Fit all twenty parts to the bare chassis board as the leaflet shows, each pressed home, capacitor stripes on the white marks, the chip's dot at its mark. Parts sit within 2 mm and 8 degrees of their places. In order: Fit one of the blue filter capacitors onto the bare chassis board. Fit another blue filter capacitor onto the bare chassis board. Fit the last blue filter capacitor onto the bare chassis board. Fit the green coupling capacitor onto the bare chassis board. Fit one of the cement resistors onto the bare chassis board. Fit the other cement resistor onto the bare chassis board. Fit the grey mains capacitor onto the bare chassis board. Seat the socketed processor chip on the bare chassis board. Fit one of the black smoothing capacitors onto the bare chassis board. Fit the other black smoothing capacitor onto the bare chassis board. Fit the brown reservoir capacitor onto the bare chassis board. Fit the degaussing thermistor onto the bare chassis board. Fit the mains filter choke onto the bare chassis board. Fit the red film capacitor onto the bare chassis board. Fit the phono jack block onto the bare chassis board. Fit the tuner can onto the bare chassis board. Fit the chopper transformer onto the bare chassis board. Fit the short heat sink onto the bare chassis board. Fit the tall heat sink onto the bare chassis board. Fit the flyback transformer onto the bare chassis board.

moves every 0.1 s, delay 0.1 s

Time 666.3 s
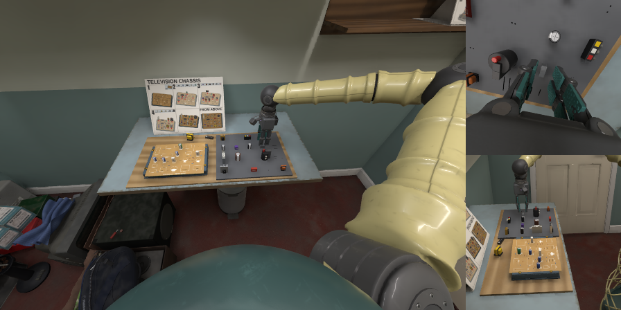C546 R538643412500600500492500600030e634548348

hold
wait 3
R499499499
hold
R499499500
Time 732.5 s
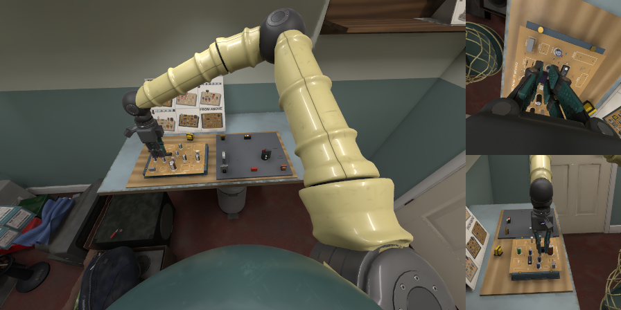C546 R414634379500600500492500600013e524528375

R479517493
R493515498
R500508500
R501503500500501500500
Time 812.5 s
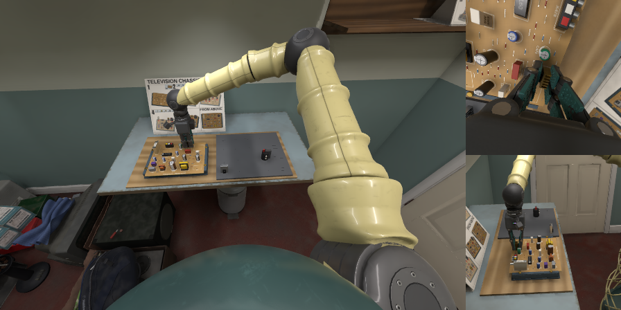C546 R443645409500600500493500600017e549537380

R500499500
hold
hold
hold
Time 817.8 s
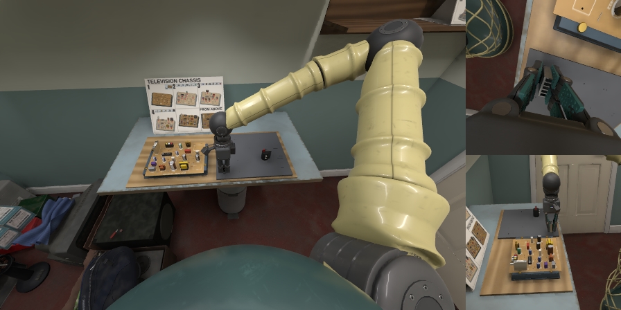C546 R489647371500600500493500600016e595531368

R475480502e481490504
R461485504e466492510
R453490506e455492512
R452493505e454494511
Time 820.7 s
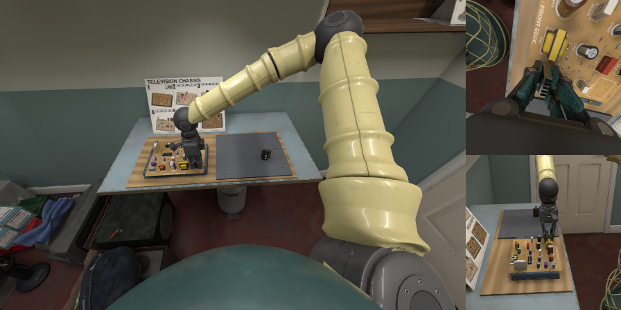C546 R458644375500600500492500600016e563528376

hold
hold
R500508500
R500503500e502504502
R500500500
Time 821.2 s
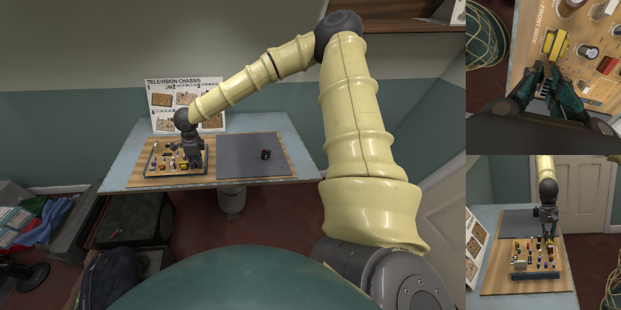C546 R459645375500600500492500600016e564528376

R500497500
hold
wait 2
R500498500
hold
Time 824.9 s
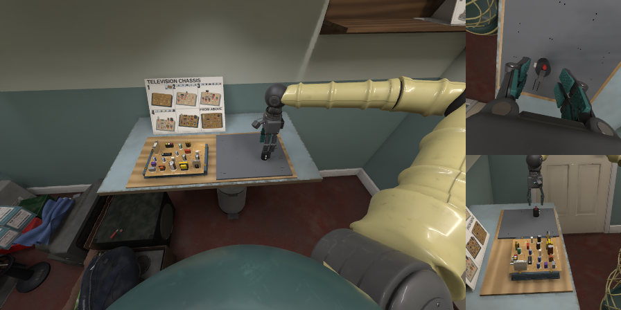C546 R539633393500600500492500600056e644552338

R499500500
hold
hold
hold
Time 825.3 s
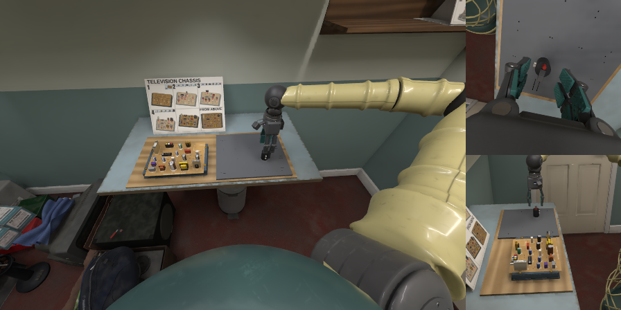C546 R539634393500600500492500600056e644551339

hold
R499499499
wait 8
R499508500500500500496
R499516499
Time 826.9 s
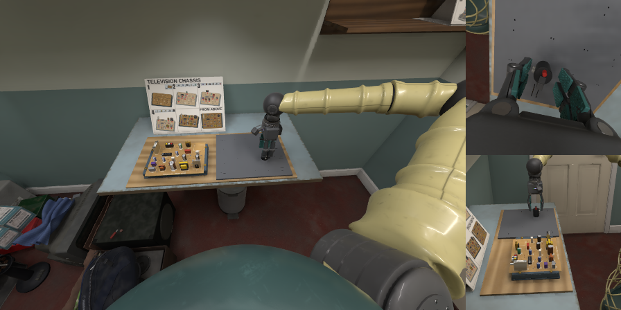C546 R539642393500600500493500600052e642552341

R499516499e499505503
R499510499e500506502
R500504499e501503500
R500501500
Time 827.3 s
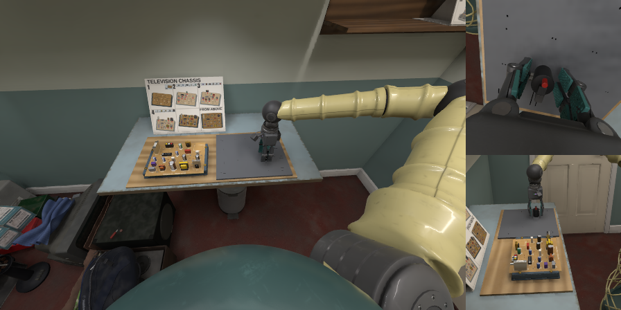C546 R538649392500600500493500600052e641554342

hold
hold
R499499500500500500460
R499499500500500500460
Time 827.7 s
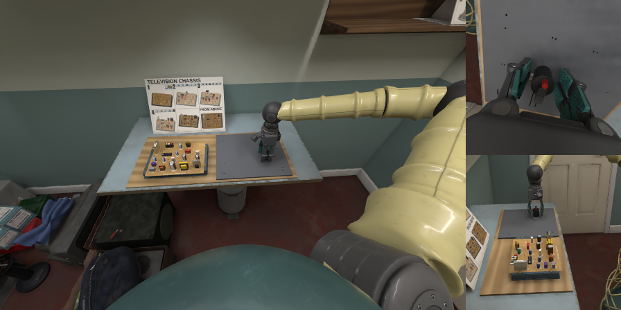C546 R539649393500600500493500600051e641554342

R500500499500500500460
R500500500500500500490
R500499500500500500490
R499498500500500500490
R499496499
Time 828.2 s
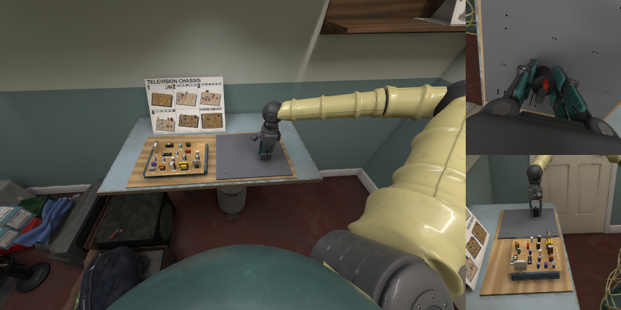C546 R539649393500600500493500600032e641554342

R500492499
R500492499
hold
R499498500
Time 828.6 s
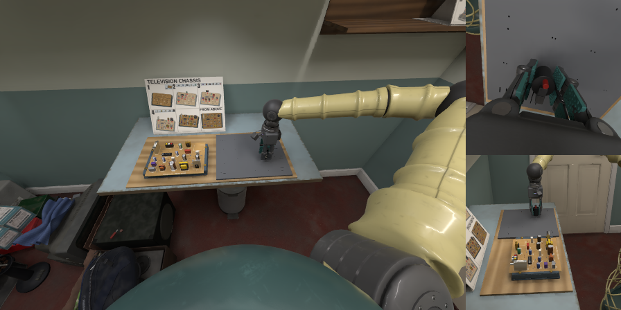C546 R539647392500600500493500600032e642554341

hold
hold
R491491501
R480484502
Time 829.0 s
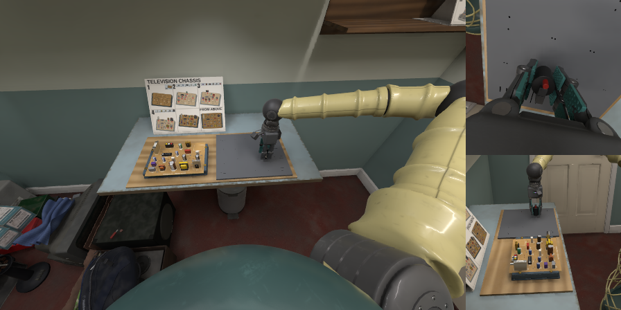C546 R538647393500600500493500600032e642553341

R464484505
R452489507e457473531
R446491509e450473533
R445491509e448478531
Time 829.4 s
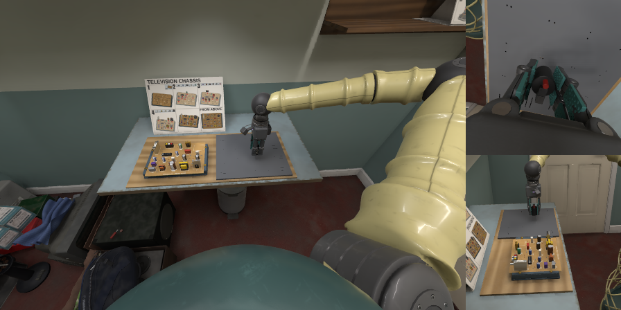C546 R522641395500600500493500600032e624541354

R445490509e449481528
R445491508e449484525
R445491508e449486522
R445491508e449489520
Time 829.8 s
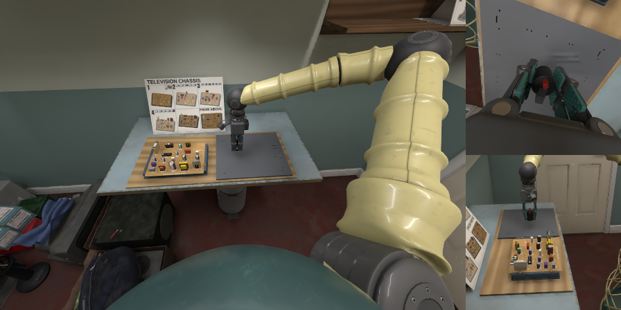C546 R501638399500600500493500600032e607535363

R445490509e448490518
R445491510e448492516
R445492509e448496514
R446496508e449498512
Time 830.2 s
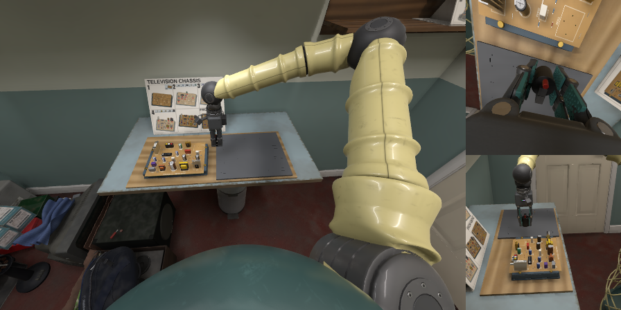C546 R475634404500600500493500600032e578530373

R453506508e454503511
R462515507e460510511
R478519504
R493517502
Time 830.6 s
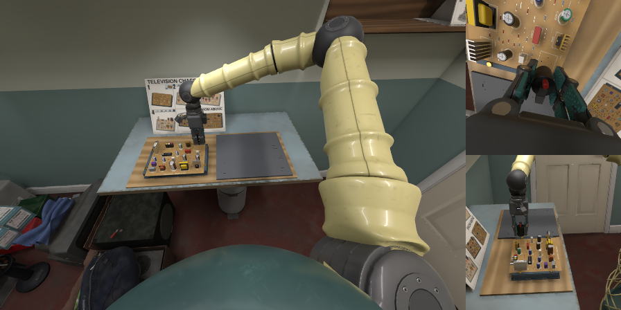C546 R457636407500600500493500600032e564531377

R500509500
R501502500500500500500
hold
hold
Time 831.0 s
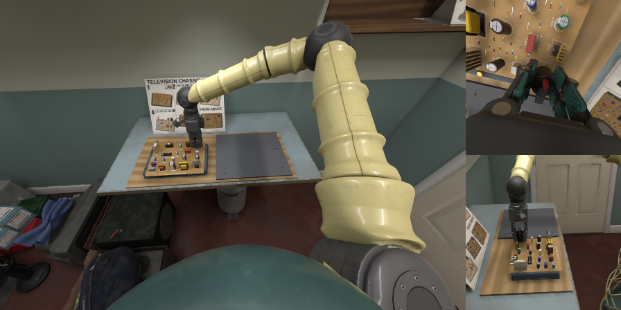C546 R455641407500600500493500600032e561533378

R500499499
hold
R500499499
R501499499
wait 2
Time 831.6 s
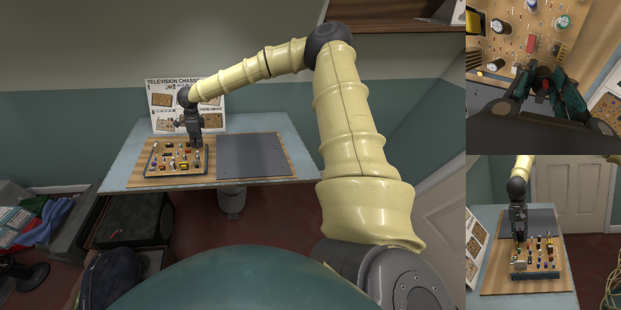C546 R456641407500600500493500600032e561533378

hold
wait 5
R500502499
R500504499
R500505500
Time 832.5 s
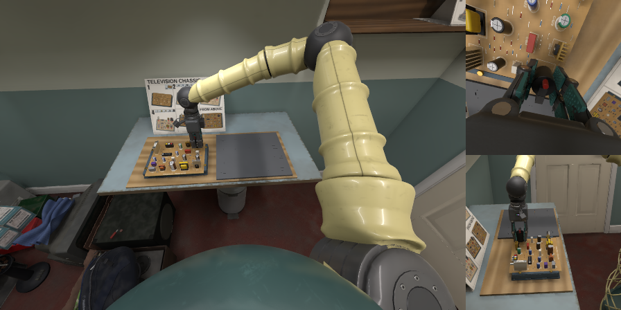C546 R456642407500600500493500600032e561533378

R499505500
R499505499
R499506499
hold
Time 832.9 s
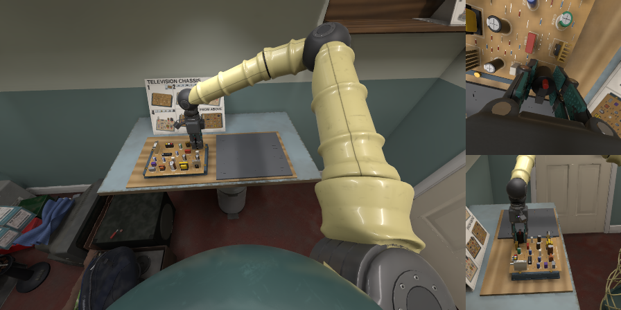C546 R455643407500600501493499600032e560534378

hold
R500503499
R499501499
R499500499
R498501499e501505502
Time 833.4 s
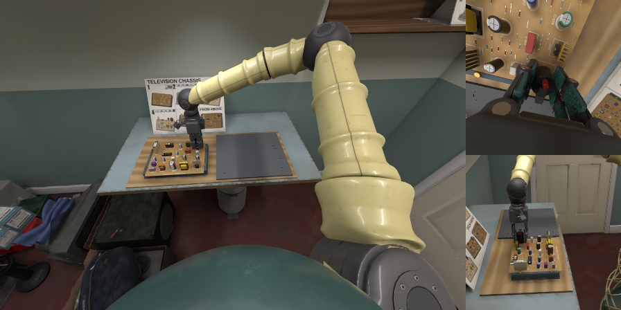C546 R455643407500600500493500600032e560533378

R499500499e502504501
hold
R501499499
hold
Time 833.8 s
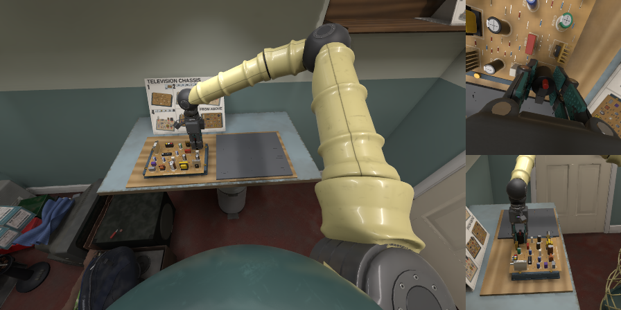C546 R455643407500600500493500600032e561534378

R502499499
R501499500
hold
R500499501
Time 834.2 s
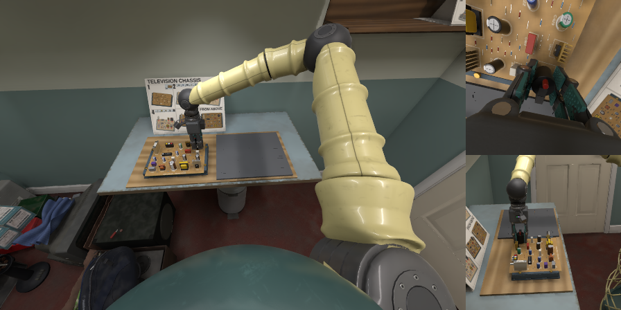C546 R456643407500600500493500600032e561535378

hold
R499499500
hold
R499499499
R500501499
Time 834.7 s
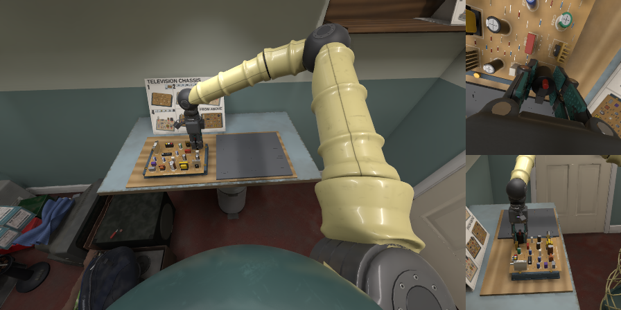C546 R455643407500600500493500600032e561535378

R501503499
hold
hold
R500504500
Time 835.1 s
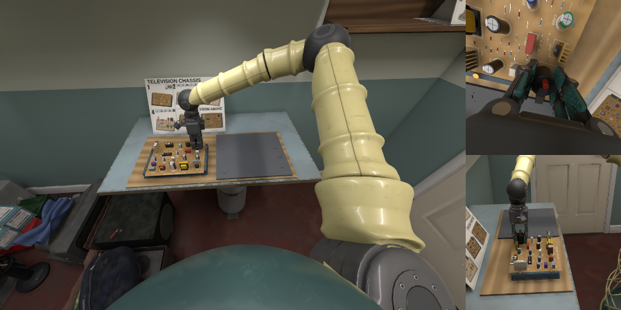C546 R455644407500600500493500600032e561535378

R500508500
R500510500
R500512500
R500512500
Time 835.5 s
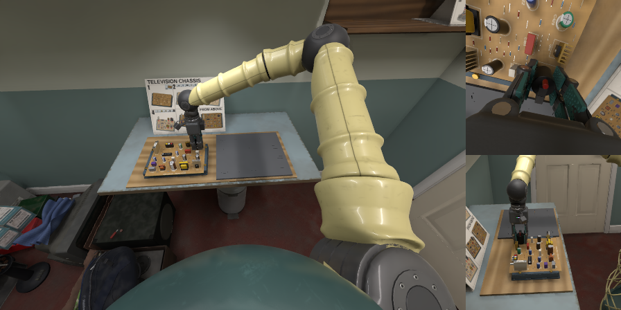C546 R455644407500600501493499600032e560535379

R501511500
R501507500
R501503500
R500499500
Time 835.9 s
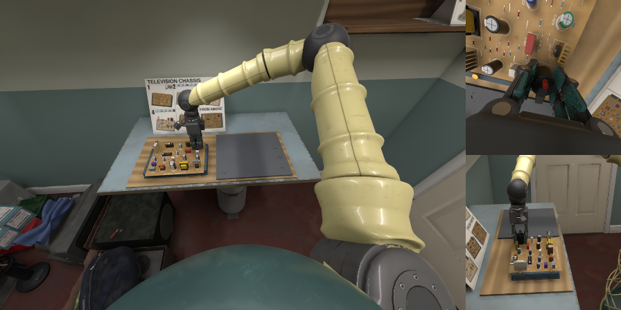C546 R455644407500600501493499600032e560534379

R500497500
R500496500
hold
R500497500
hold
Re503503501
hold
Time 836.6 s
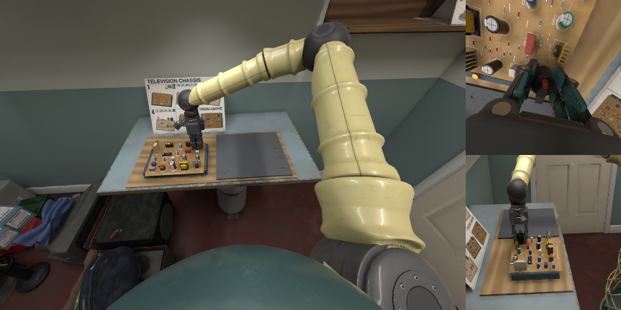C546 R455644407500600501493499600032e561534378

hold
hold
R500498500499500500511
hold
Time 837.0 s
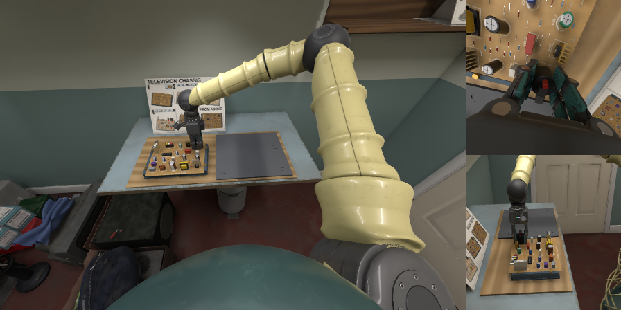C546 R455644407500600500493500600033e561535378

hold
hold
R500500499
hold
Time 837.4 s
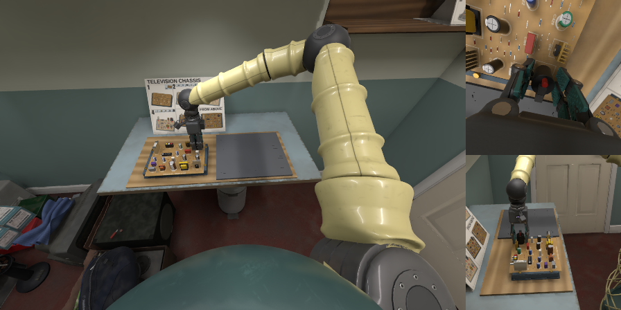C546 R456644407500600500493500600043e561535379

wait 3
R500488499
R500474499
R500459499e508482492
R502450499e511481491
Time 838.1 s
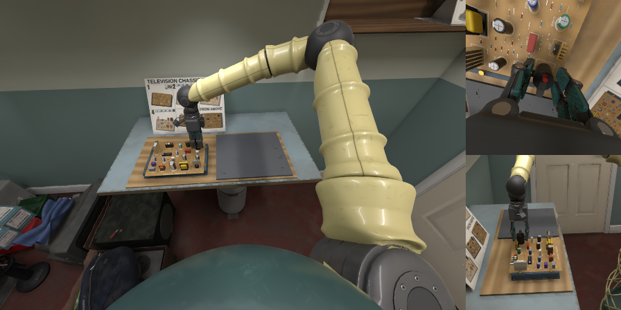C546 R456639407500600500493500600043e562532377

R513449495e522479488
R526453490500500500540e533479485
R537462486500500500540e541484483
R541469484500500499540e545489482
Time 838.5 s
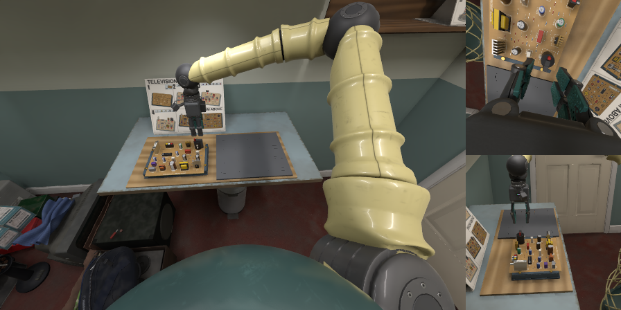C546 R463616404499600500493500600059e576522370

R541477484500500499540
R538482485
R529487489
R518492493
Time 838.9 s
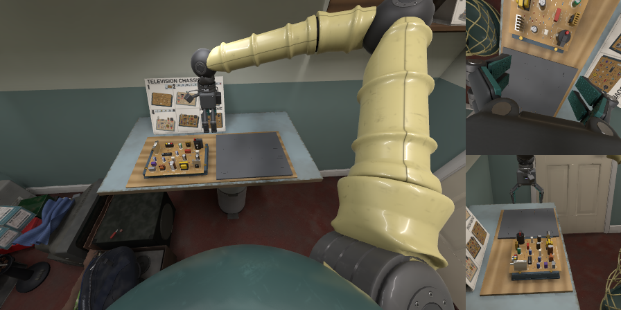C546 R478606398499600501493499600112e590519364

R508497497
hold
R500500499
hold
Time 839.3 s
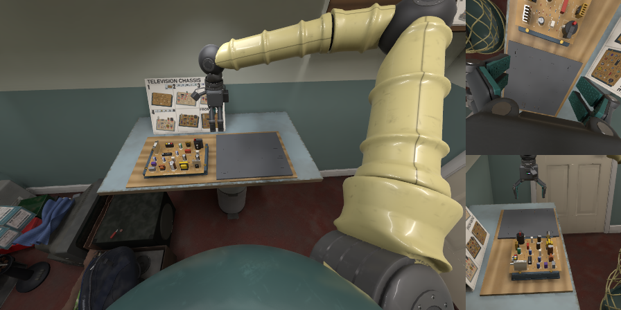C546 R483604396500600500493500600111e595519362

hold
hold
R499500500
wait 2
R500500500
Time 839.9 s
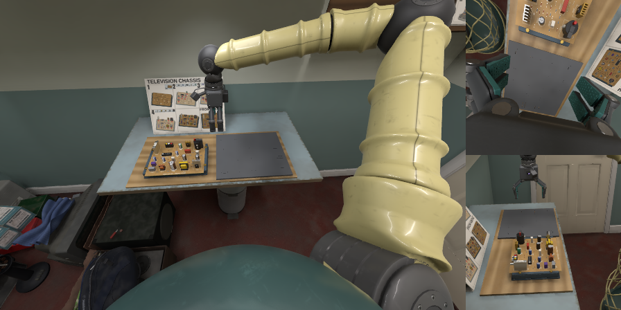C546 R483604396500600500493500600111e595519362

hold
hold
hold
hold
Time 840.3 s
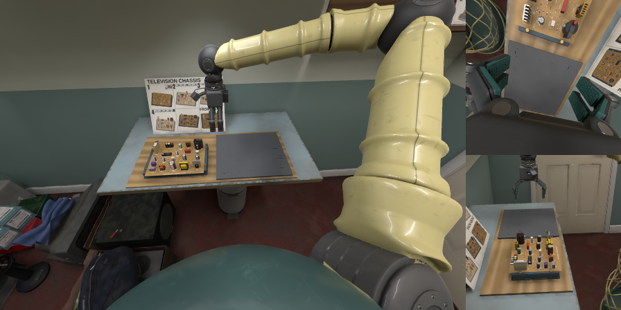C546 R483604396500600500493500600111e595519362

hold
hold
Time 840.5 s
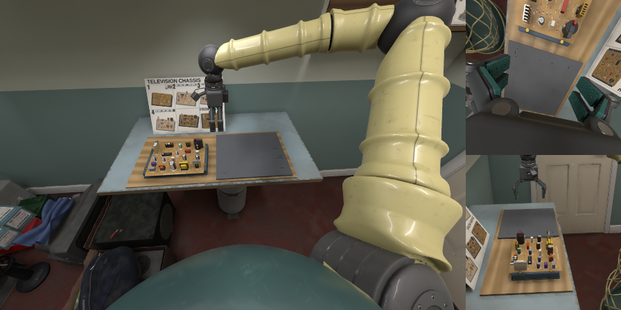C546 R483604396500600500493500600111e595519362

hold
hold
hold
hold
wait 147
done
